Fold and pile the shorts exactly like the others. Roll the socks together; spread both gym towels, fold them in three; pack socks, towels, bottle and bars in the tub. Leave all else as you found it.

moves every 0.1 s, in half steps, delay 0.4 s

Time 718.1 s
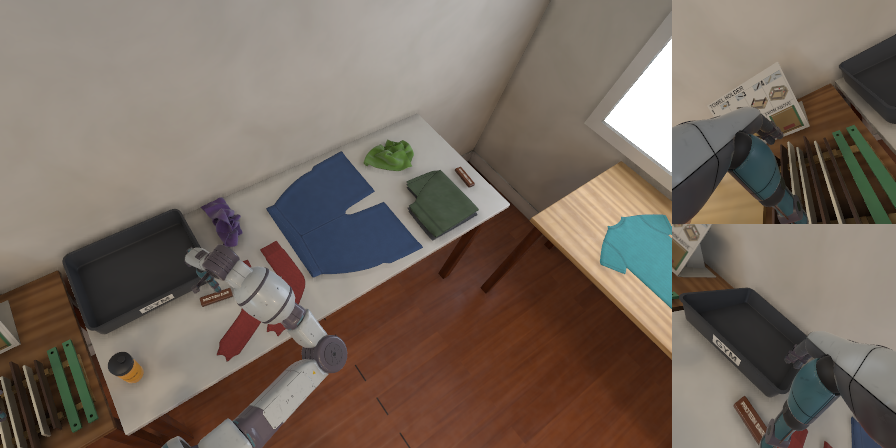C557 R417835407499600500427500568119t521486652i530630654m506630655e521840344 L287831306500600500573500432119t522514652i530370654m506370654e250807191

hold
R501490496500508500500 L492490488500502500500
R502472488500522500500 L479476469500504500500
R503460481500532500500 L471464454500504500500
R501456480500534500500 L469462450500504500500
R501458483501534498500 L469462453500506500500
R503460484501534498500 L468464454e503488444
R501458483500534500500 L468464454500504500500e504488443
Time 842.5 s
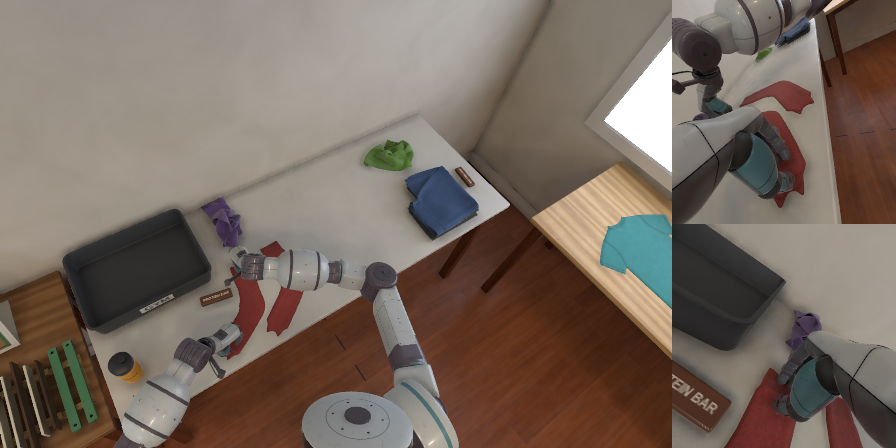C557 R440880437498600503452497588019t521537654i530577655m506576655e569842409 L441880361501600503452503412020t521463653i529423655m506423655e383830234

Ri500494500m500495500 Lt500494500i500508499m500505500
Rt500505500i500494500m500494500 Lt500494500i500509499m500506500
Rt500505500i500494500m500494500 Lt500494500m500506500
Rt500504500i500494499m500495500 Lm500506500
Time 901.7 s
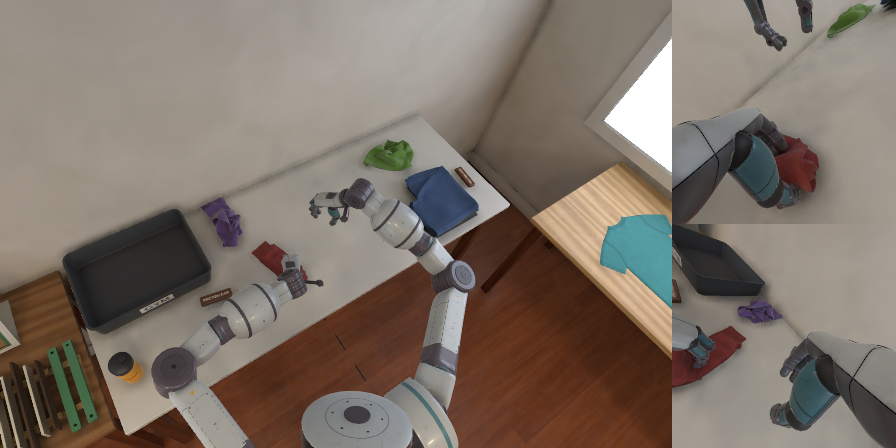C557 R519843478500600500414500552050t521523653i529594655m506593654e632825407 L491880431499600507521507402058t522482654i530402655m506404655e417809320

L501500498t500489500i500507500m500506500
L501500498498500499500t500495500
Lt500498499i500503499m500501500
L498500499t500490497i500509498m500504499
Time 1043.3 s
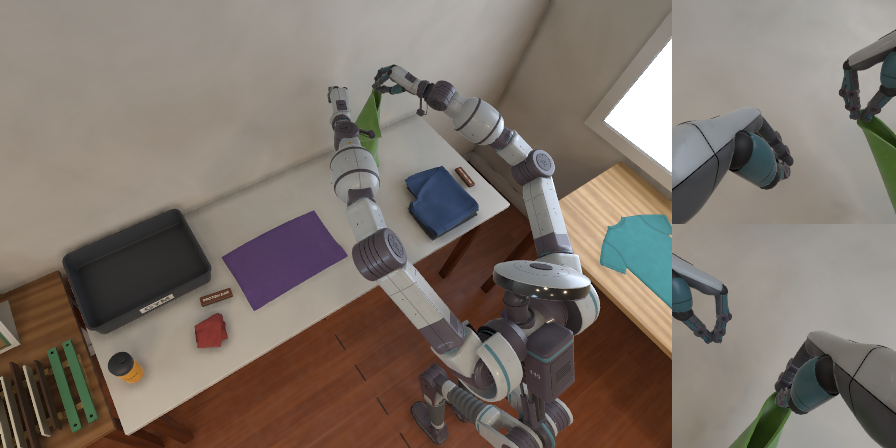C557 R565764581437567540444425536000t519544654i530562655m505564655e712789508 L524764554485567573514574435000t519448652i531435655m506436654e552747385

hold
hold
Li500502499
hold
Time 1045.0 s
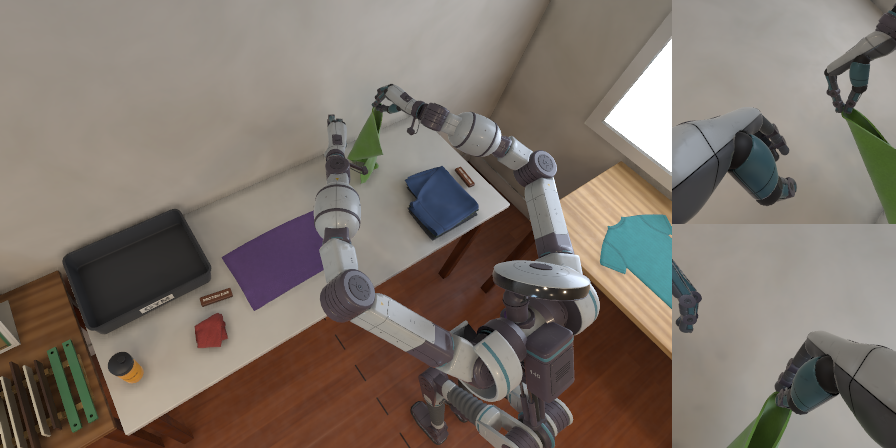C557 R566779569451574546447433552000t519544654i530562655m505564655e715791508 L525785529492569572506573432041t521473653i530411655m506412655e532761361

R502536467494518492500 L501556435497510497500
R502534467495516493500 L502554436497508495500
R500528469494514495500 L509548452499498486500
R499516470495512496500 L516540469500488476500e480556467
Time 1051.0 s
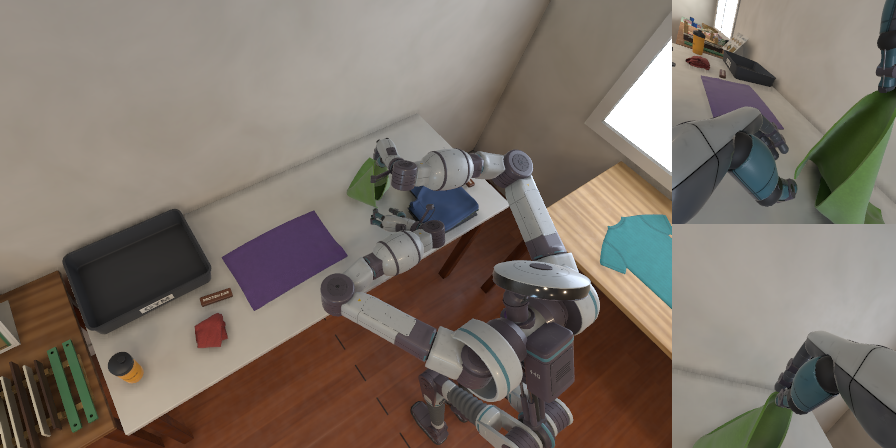C557 R569804524493588546486453587000t519544654i530562655m505564655e688786502 L582855496480555581597500524046t521475653i530409654m506409655e532833392

hold
hold
L497508513
L494514526
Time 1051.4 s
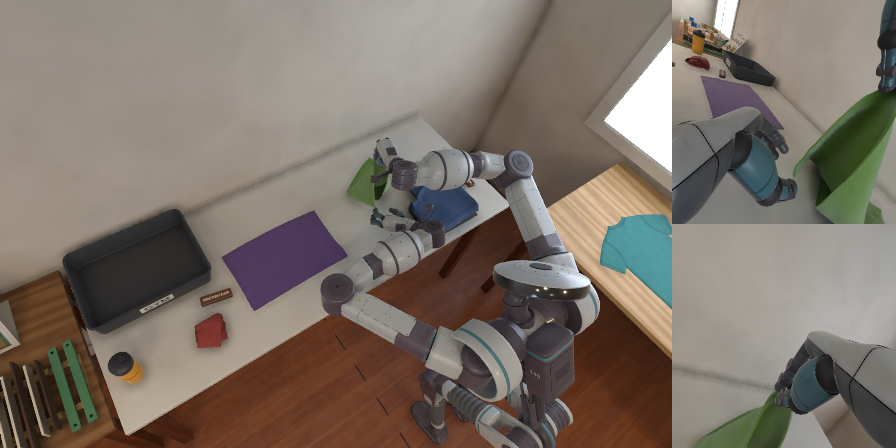C557 R569804524493588546486453587000t519544654i530562655m505564655e688786502 L582855496480555581597500524046t521475653i530409654m506409655e532833392

L491516532
L491516532e505498510
L490516531
L490514531
L487512528e506526502
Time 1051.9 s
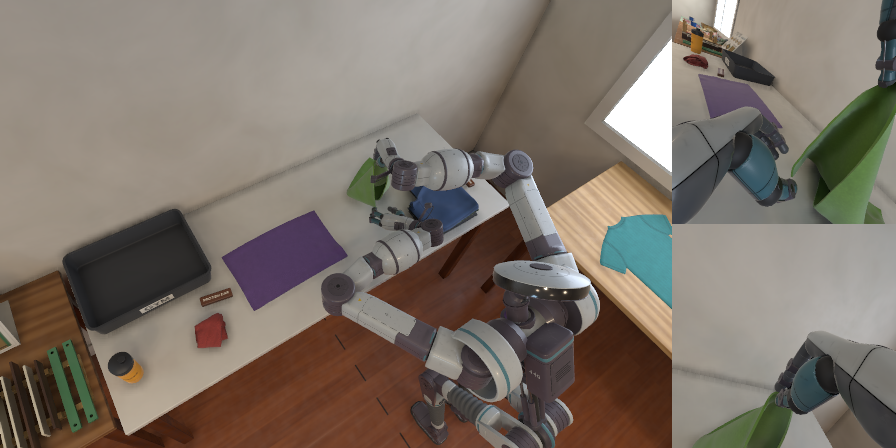C557 R569804524493588546486453587000t519544654i530562655m505564655e688786502 L581857500480555581597500524046t521475653i530409654m506409655e532834393

L484510525e505538497
L479510522
L479510522
L481508523e503522497
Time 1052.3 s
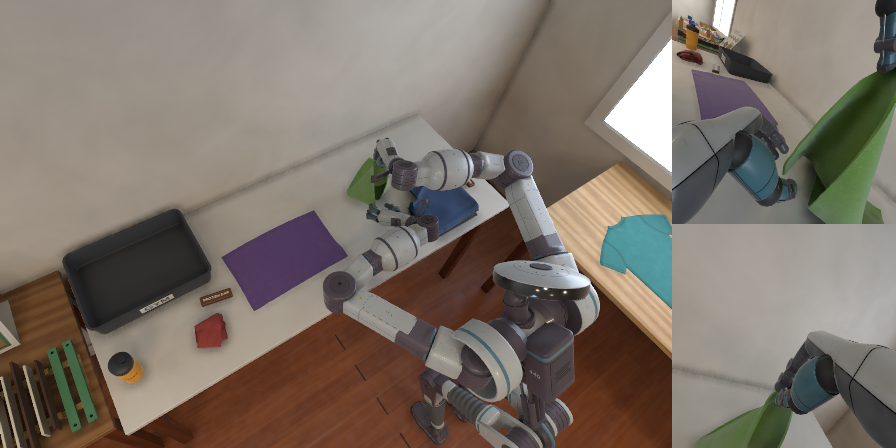C557 R569804524493588546486453587000t519544654i530562655m505564655e688786502 L579860506480555581597500524046t521475653i530409654m506409655e534835395

L483508523e505538494
L488508514e505528497
hold
hold
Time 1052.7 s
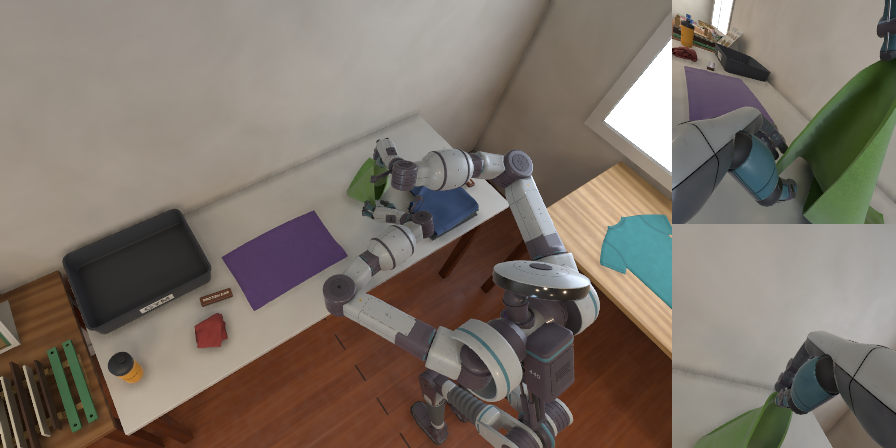C557 R569804524493588546486453587000t519544654i530562655m505564655e688786502 L574862511480555581597500524046t521475653i530409654m506409655e534840395

hold
hold
hold
Lt500499500m500502500
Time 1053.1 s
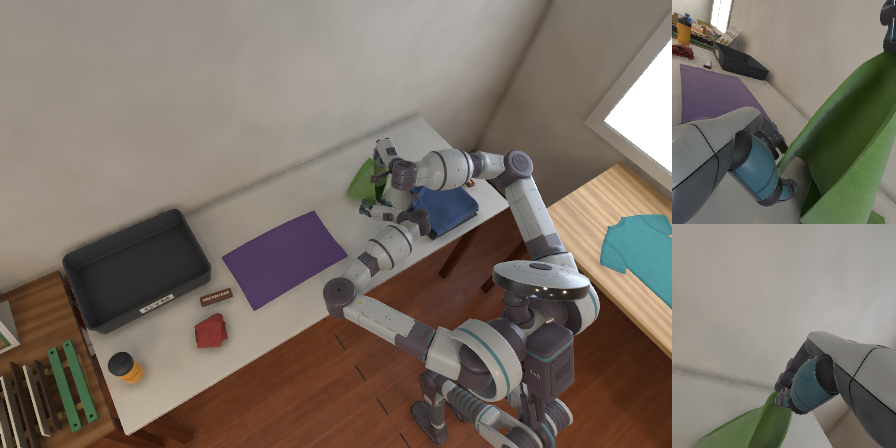C557 R569805524493588546486453587000t519544654i530562655m505564655e688786502 L573864514480555581597500524046t521475653i530409654m506409655e535845394

Lt500495500i500504500m500505500
Lm500505500
Lt500496500i500504500m500505500
Lt500496500i500504500m500505500
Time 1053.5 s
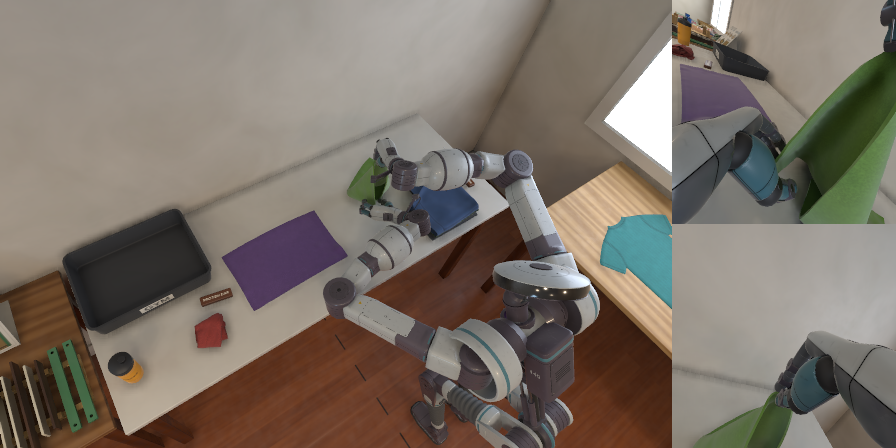C557 R569804524493588546486453587000t519544654i530562655m505564655e688786502 L573864514480555581597500524045t521475653i530409654m506409655e535845394

Li500504500m500505500
Lt500497500i500504500m500506500
Lt500496500i500504500m500506500
Lt500496500i500504500m500506500
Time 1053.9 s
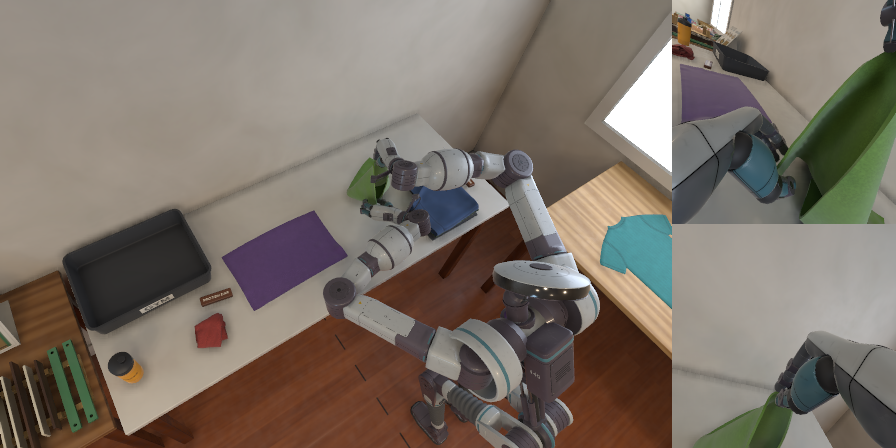C557 R569804524493588546486453587000t519544654i530562655m505564655e688786502 L573864514480555581597500524035t521470653i530413654m506415655e535845394

Lt500496500i500504500m500506500
Lt500496500i500504500m500506500
Lt500496500i500504500m500506500
Lt500496500i500504500m500506499
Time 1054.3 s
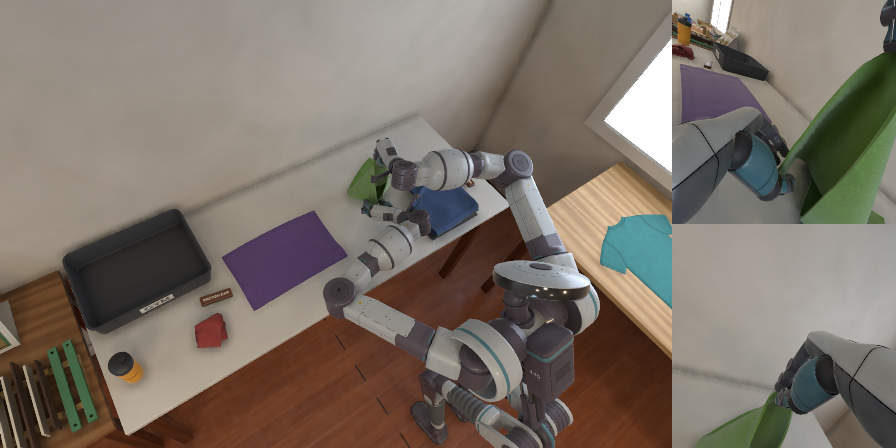C557 R569804524493588546486453587000t519544654i530562655m505564655e688786502 L573864514480555581597500524025t521466653i530418654m506422655e535845394

Lt500496500i500504500m500506499
Lt500496500i500505500m500505500
Lt500496500i500505500m500504500
Lt500496500i500505500m500505500
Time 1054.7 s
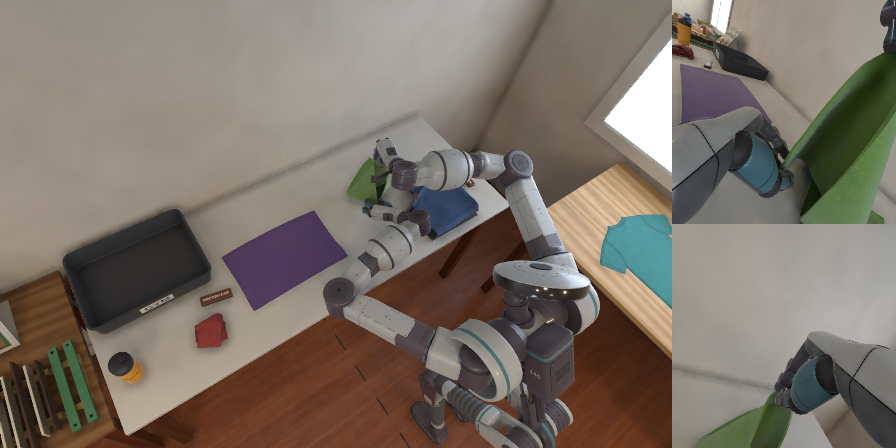C557 R569804524493588546486453587000t519544654i530562655m505564655e688786502 L573864514480555581597500524014t521461653i530423654m506430655e535845394

Lt500495500i500505500
Lt500495500i500505500
Lt500494500i500506500
Lt500498499i500507499
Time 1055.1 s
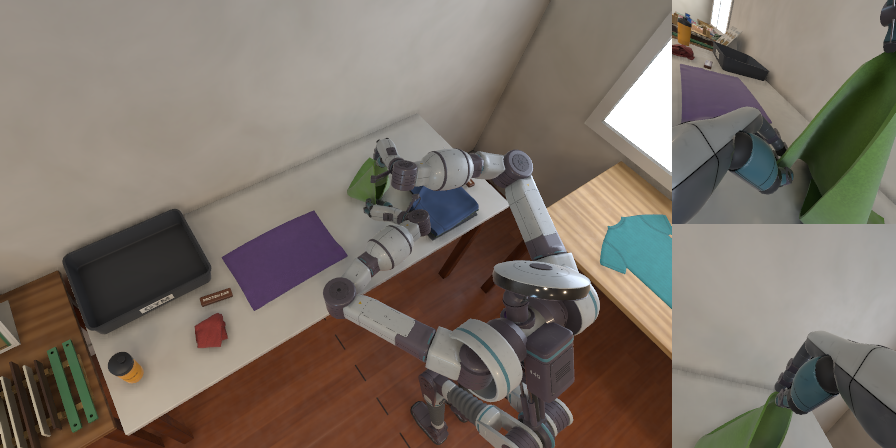C557 R569804524493588546486453587000t519544654i530562655m505564655e688786502 L573864514480555581597500524003t522456653i530429655m506436654e535845394

Lt500494498i500507498
Lt501483495i499511496m501507497
Lt502473491i499515493m501510495
Lt503469488i499518492m501511494
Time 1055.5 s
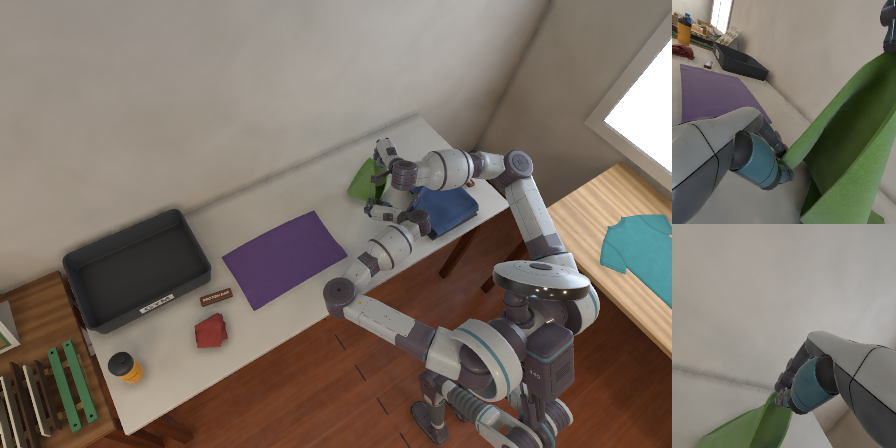C557 R569804524493588546486453587000t519544654i530562655m505564655e688786502 L573864514480555581597500524000t522455655i530432656m505437656e535845394

L497500500
hold
L498500499
hold
